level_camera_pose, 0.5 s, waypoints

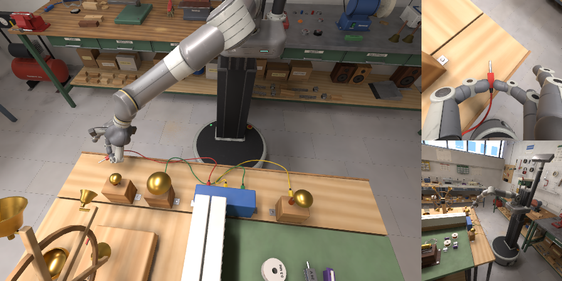R -415 703 460, -50 83 -23, -53 -8 84, 6, tips 0 -17 157, 30 94 176, 0 13 161, -30 95 176. Base. Camera 760, -1 80 60, 100 1 0
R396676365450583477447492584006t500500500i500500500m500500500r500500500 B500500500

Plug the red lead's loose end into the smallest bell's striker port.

R405675363467584456414492551000t500511494i500501500m500479487r500499500
